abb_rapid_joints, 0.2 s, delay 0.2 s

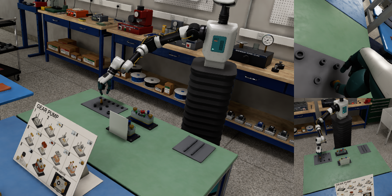R joints -15 66 77 45 -38 41, 364 -685 102, 1 0 -100, 79 -61 0, 14, tips 15 26 124, 15 67 125, 6 43 74, -10 41 66, -21 39 59. Torso joints 451. Base. Camera 1978 -22 905, -88 -20 -43, -26 96 9
MoveAbsJ [-15.0,66.4,77.4,45.4,-38.2,40.8], vmax, fine, tool0;
g_MoveTo 13.7;
Set_thumb [15.3,26.4,124.2];
Set_index [15.4,67.0,125.4];
Set_middle [6.3,43.2,74.5];
Set_ring [-9.9,40.5,65.6];
Set_little [-21.2,39.5,59.0];
Set_torso [450.9];
Set_base [0.0,0.0,0.0];

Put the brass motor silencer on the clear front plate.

MoveAbsJ [-4.6,58.7,64.8,48.0,-37.5,24.1], vmax, fine, tool0;
g_MoveTo 13.9;
Set_thumb [15.6,26.5,124.2];
Set_index [15.2,67.7,125.4];
Set_middle [6.3,43.2,74.6];
Set_ring [-9.9,40.5,65.0];
Set_little [-20.9,39.5,59.1];
Set_base [-0.1,0.0,0.0];
